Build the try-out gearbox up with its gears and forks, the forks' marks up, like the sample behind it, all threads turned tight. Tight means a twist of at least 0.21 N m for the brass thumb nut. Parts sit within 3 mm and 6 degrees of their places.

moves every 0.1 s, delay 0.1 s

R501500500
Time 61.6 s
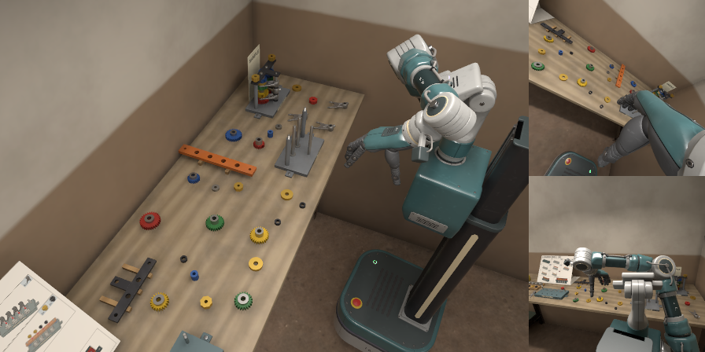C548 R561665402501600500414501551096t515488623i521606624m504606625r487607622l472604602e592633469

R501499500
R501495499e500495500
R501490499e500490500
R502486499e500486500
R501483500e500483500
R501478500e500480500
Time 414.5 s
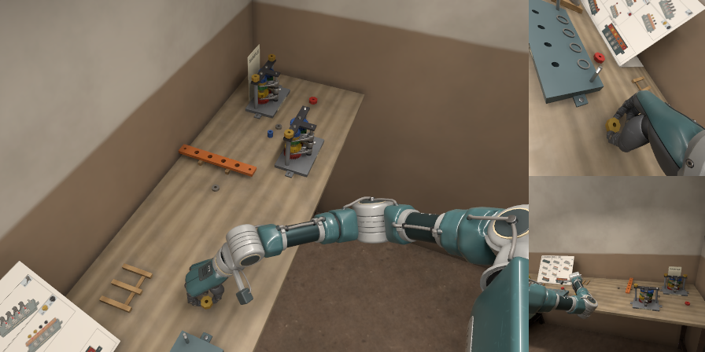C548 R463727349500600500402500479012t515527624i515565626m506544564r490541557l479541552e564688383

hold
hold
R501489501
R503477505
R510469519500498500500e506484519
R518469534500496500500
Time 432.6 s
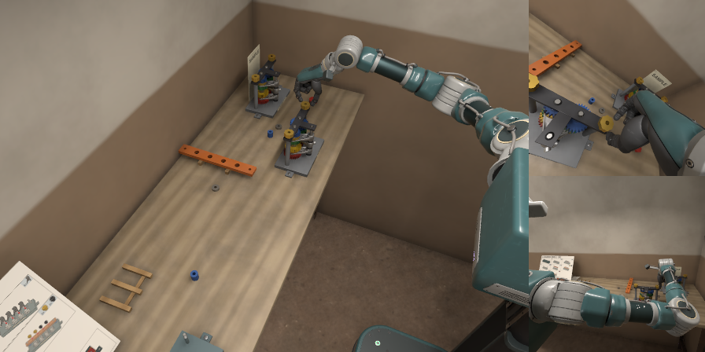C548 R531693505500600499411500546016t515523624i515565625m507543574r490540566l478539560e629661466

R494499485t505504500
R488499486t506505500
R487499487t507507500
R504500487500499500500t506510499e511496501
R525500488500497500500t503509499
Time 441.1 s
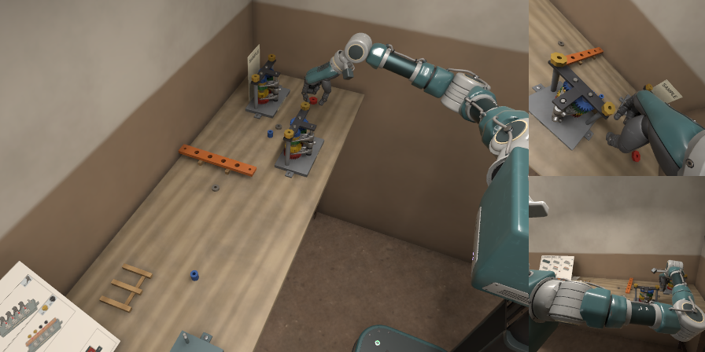C548 R539694506499600500402499520015t515524624i515566625m507543574r490540566l478539560e636658467

hold
Ri500502500
Ri500502500
R500499499
hold
hold
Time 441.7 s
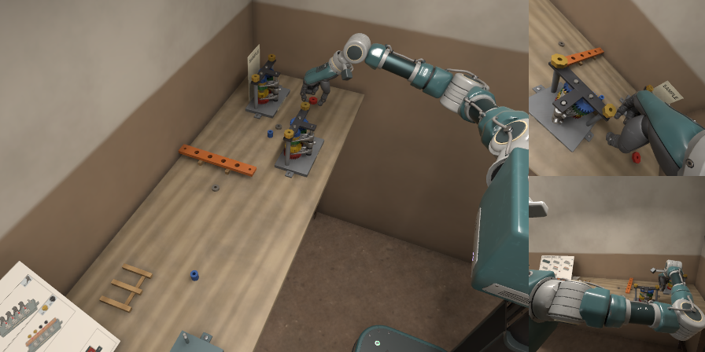C548 R538694505500600500402500520017t515524624i515569625m507543574r490540566l478539560e635659467

hold
R484499499500498500500
R470499499500497500500
R474500493500497500500
R490499487
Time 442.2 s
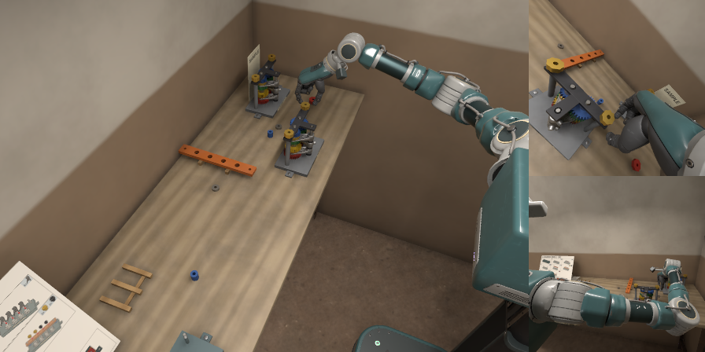C548 R532694505500600500402500517017t515524624i515570625m507543574r490540566l478539560e627661466

R499499483
R498499482t505505500
R492499482t506506500
R491499483t508509499e498500500
R507499489500499500500t506511499
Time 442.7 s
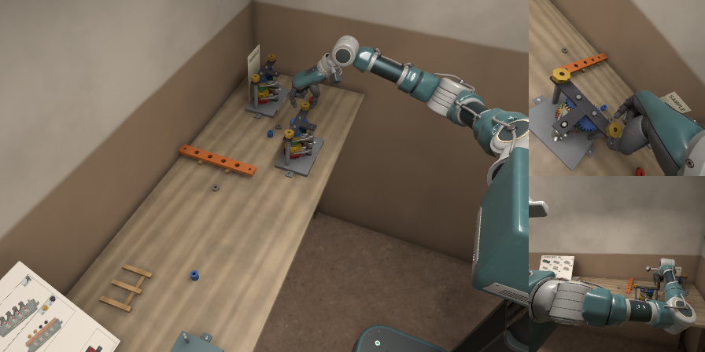C548 R528694499500600500401500516024t513517625i515570625m507543574r490540566l478539560e626662466

R527499497500497500500t503509499
R528499505t499500500
R516499511t497497500
R505500513i500497499
R505500515i499493499
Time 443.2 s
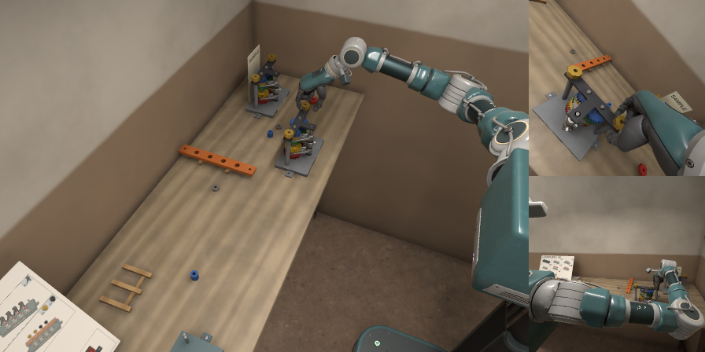C548 R534694498499600500401499513018t517526624i516575626m507543574r490540566l478539560e633659466

R509499516i499491499
R509499517i499488499
R492499509501499500500i501487498
R473499499501497500500
R474500489i500501500
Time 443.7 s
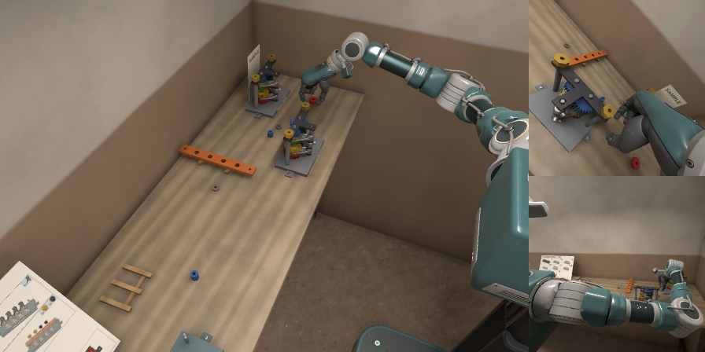C548 R536694506499600500401499513015t515525624i515566625m507543574r490540566l478539560e631659467

R489499485i500504501
R500498483
R499499482t505504500
R493499483t506506500
R491499483499499500500t507508500
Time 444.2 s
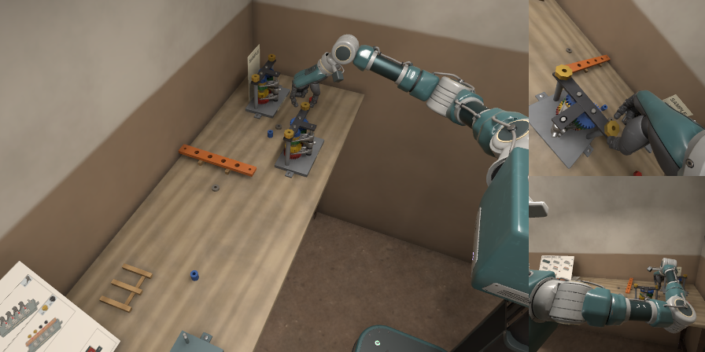C548 R529694501500600501401500511022t510519624i515569625m507543574r490540566l478539560e626661466

R508499489500498500500t505510499
R527500498500497500500t502509499
R528499507t499501500
R514498512t498497500
R505500514500500500500t497497500
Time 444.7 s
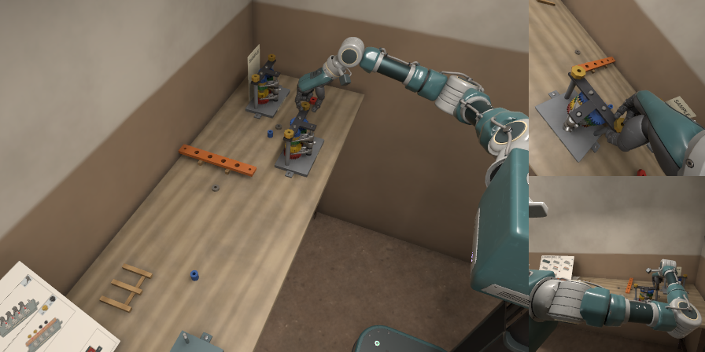C548 R534694497500600500400500507015t518528624i516572626m507543574r490540566l478539560e633660466

R504500516i499494499
R508500517t499499500i499492499
R508499517i499489498
R491499507500499500500i500487498
R473498497500497500500i500494499
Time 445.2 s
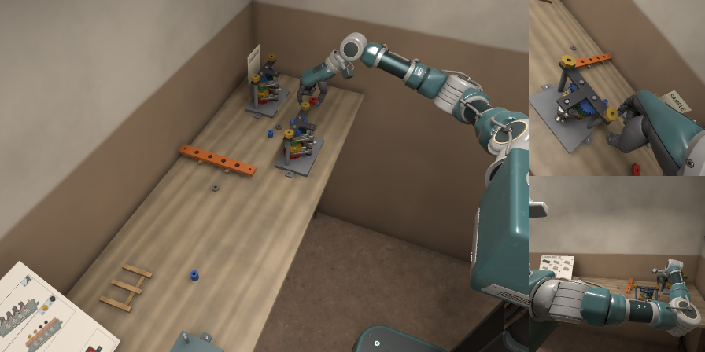C548 R537694505500600500400500507018t515525624i515571625m507543574r490540566l478539560e631660466

R475499489i500501501
R490499484i500503501
R500499483i500503501
R499499482t505504500
R494499482t506506500i500501500
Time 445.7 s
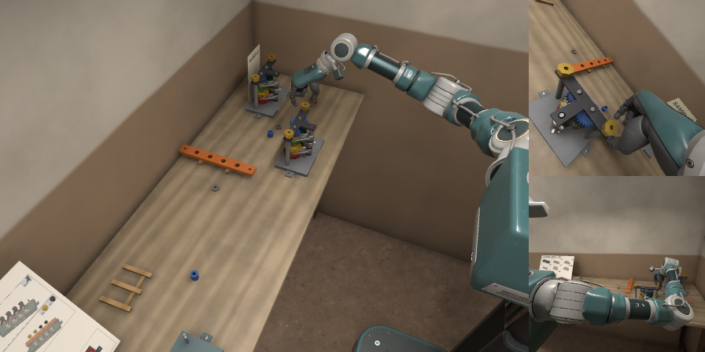C548 R529694502500600500400500504021t511520624i515568625m507543574r490540566l478539560e625662466

R492500482500499500500t507505500i500503500
R503500488500498500500t505507499e508497501
R516499497500497500500
R518499509t499500500
R509499516t498498500
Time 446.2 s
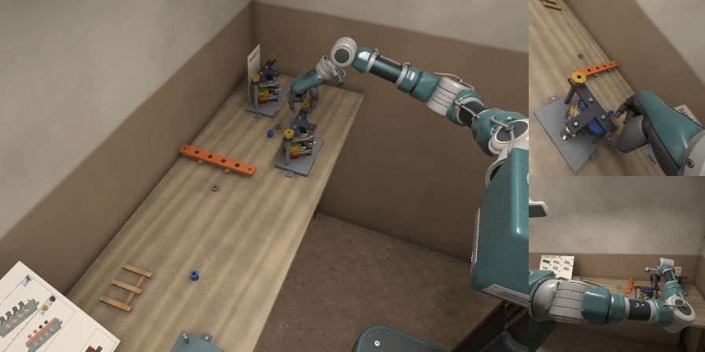C548 R529694496500600500400500501018t518524624i515572626m507543574r490540566l478539560e628661466

R501500512
hold
R500499499t499499500
hold
hold
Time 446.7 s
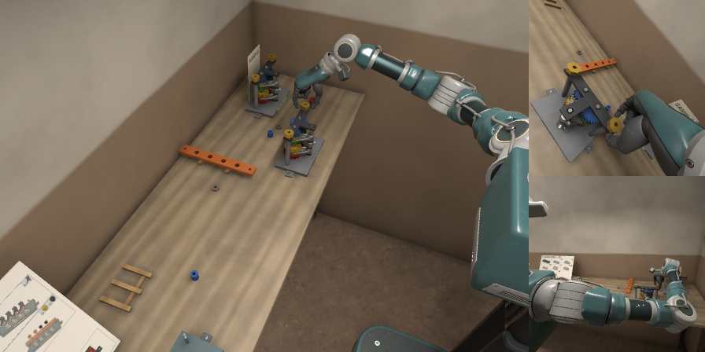C548 R532694501500600500400500501020t516522624i515572626m507543574r490540566l478539560e627660466

hold
hold
hold
R501499498501489500500
R501499499501479500500
R500499499500474500500
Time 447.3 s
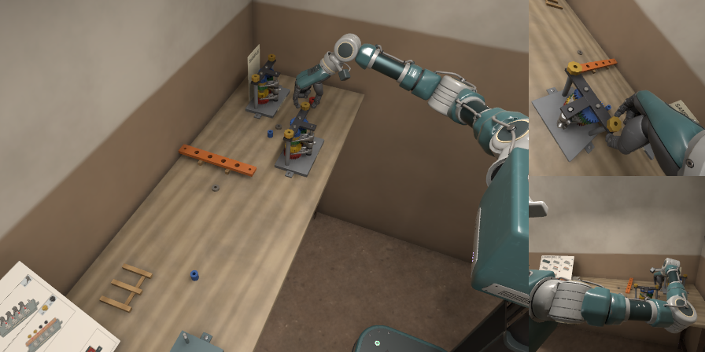C548 R532694501500600500400500495021t515522624i515572626m507543574r490540566l478539560e627660466

R500499499500476500500t500503500i500496500
R500499498500485500500t500505500i500494500
R501499498500494500500i500494500
Rt500504500i500493500
Rt500504500i500498499
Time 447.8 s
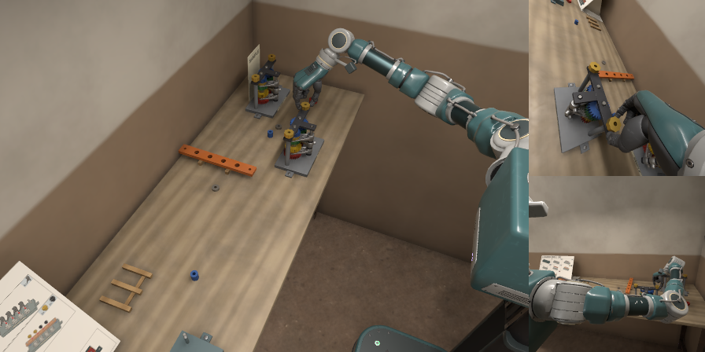C548 R532694501500600500407499464014t515526624i515568626m507543574r490540566l478539560e618660466

Rt500504500
Rt500505499i501489498
Rt501516495i503477494m500500498r500500497l501500498
Rt503527490i506468488m500500497
Rt503529488i506466485m500500497r500500497l501500497
Rt503531488m500500497r500500497
Rt503530488m500500497r500500497l501500498
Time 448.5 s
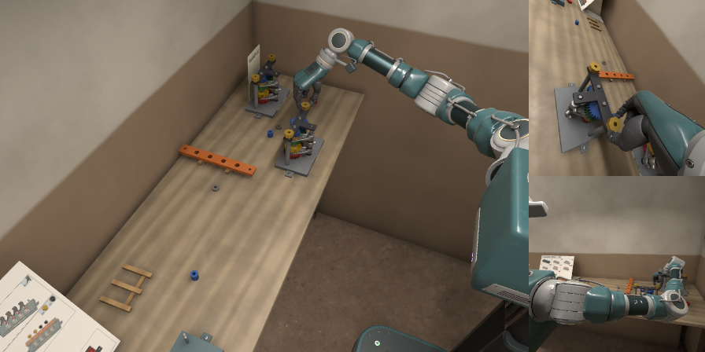C548 R531694501500600500407499464010t515529624i515565626m507543571r490540563l479539558e618660466

Rm500500497r500500497l501500498
Ri505466485m500500497r500500497l500500498
hold
R501499498500501500500m500500497r500501497l500500498
R501499498500506500500
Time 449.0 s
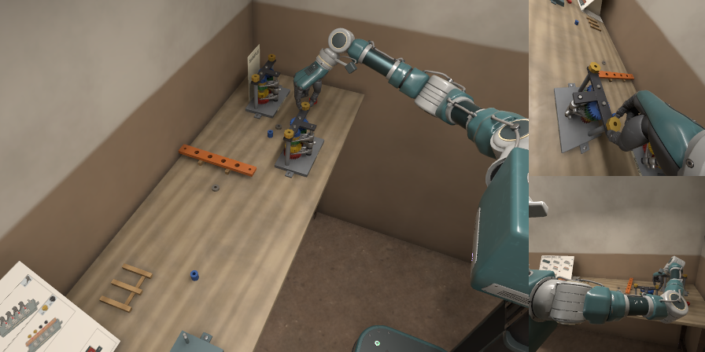C548 R531694501499600499407499464010t515529624i515565626m507543566r490540559l479539554e618660466

R501499498500512500500
R501499499501515500500t504530488m500501498r499501499l500501499
R501499499501516500500
R501499499500516500500
R501499500500516500500t508530488m500501499r500501499l500501499
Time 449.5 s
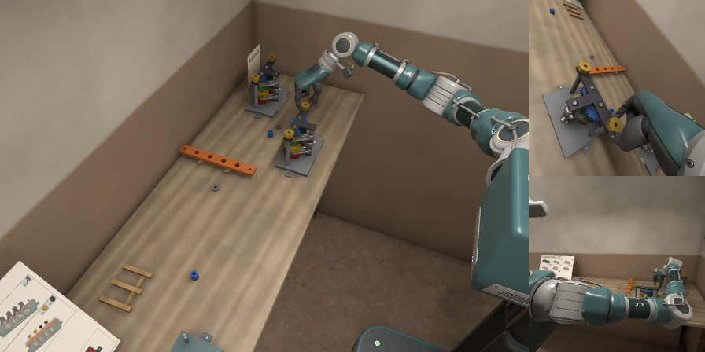C548 R532694501500600500401500486011t511529624i516565626m507544563r490542557l478540552e623661466

R501498500500516500500
R502498500500516500500t511531488r500501499l500501499
R502498500500517500500
R502498500500517500500t513531488
R502498500501516500500
